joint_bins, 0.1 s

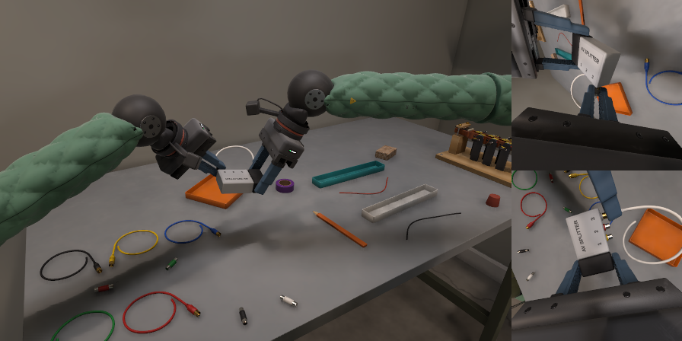R joints 95 48 -89 119 -86 63 -14, 698 -64 960, 17 46 -87, 99 -12 13, 54. L joints 70 42 -62 116 83 -61 66, 744 10 980, 27 -69 -67, 15 72 -68, 10. Torso joints 538. Camera 84 183 1305, 83 -33 -44, -37 -93 0

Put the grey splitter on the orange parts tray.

128 127 128 127 130 130 124 101 128 128 128 129 126 129 130 0 128
